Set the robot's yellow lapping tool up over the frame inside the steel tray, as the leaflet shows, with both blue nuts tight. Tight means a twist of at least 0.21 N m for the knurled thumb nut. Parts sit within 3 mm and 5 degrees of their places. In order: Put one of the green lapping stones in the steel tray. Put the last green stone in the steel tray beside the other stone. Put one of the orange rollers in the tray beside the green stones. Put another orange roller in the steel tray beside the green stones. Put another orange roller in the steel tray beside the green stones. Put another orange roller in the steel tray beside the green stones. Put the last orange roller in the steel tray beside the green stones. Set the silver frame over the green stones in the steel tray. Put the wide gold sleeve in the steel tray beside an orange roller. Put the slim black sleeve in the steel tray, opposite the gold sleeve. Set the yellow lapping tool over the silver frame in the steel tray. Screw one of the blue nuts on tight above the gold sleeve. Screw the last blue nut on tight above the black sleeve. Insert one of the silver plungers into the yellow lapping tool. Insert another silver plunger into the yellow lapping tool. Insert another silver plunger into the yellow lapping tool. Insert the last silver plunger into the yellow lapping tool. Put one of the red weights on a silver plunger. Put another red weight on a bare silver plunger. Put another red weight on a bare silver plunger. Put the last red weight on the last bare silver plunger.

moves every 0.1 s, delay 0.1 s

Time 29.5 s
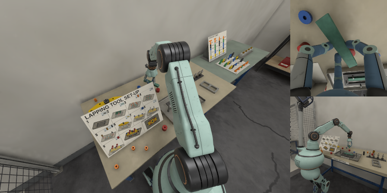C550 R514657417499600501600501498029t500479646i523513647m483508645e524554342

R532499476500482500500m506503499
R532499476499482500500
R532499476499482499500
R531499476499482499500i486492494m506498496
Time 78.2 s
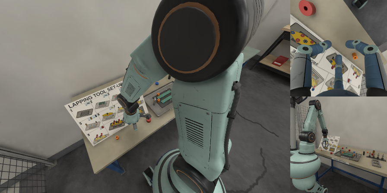C550 R479651320501600500437501422038t500473647i523513646m477513646e517516289

R456504477499487501500
R459508479499488501500
R465514483499490501500
R472518487500492501500
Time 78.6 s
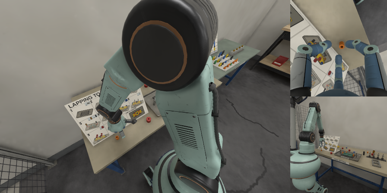C550 R461654310501600500454500411038t500473647i523513646m477513646e507519288

R483520492500493501500
R491520496499495501500
R496513499499497501500
hold
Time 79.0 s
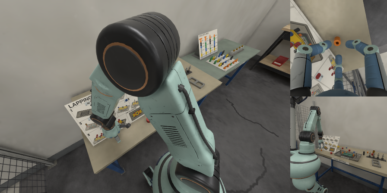C550 R455662307500600499462499407038t500473647i523513646m477513646e497524291

hold
hold
R500506501501501500500t500503499i498499499m502499499
R500512502t500506498i493496498m507496498
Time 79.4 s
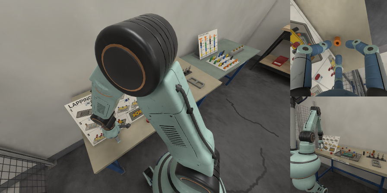C550 R454663307500600499463499407038t500473647i523513646m477513646e496525291

R500514502t500502499i498499499m502499499
R501513501t500505498i494497498m506497498
R500511500t500499501i500500501m499500501
R500508500t500504499i495497499m505497499
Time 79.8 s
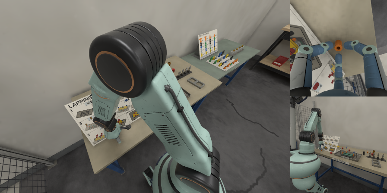C550 R455669308500600500462500407027t500478645i518511645m482511645e492528293

R500504501t500497502i503502502m497502502
Rt500502499i497498499m503498499
Rt500498502i503502502m497502502
Rt500499501i502501501
Rt500503501i498499501m502499501
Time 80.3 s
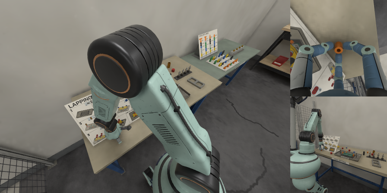C550 R455670308500600500462500407028t500477647i519511646m481511646e491529294

Rt500505500
Rt500505500i496498500m504497500
Rt500505500i496497500m504498500
Rt500505500i496498500m504498500
Rt500505500i496497500m504498500
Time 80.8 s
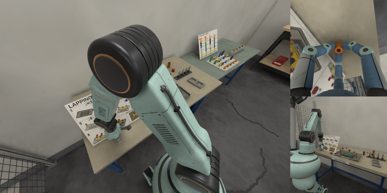C550 R455670308500600500462500407020t500482647i516509647m484509647e491529294

Rt500502499i498499499m502499499
Rt500505497i492495496m507495496
Rt500509494i487493492m512492492
Rt500511494i486492492m514492492
